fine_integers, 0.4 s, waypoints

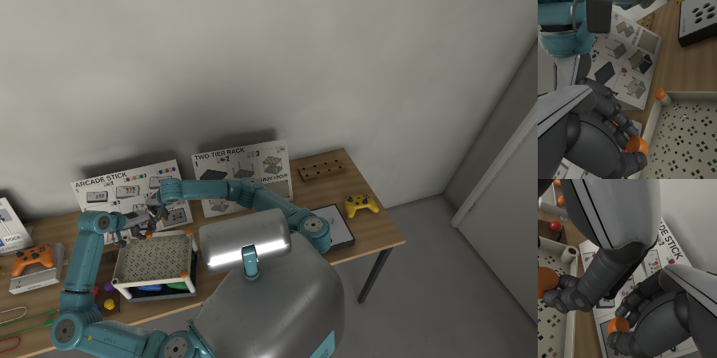R 589 40 233, 0 0 -100, 97 26 0, 17, tips 15 30 124, 22 62 125, 4 61 125. L 535 121 260, 0 0 -100, -26 97 0, 17, tips 15 -31 124, 22 -64 125, 4 -61 125. Base. Camera -205 193 1207, 49 -44 -75, -69 -73 -3
58930,3981,23326,-19106,-24927,31,1667,1511,2951,12422,2206,6162,12518,426,6074,12536,53515,12058,25989,4062,-31131,-6,1651,1515,-3058,12399,2154,-6362,12503,350,-6055,12490,0,0,0

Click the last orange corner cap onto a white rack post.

58927,3936,23367,-19112,-24930,14,267,1704,4919,11823,2017,4938,12063,488,5428,12302,53431,12038,26045,4055,-31131,-7,152,1711,-4700,11892,2068,-5196,12115,396,-5506,12278,2047,8702,1039
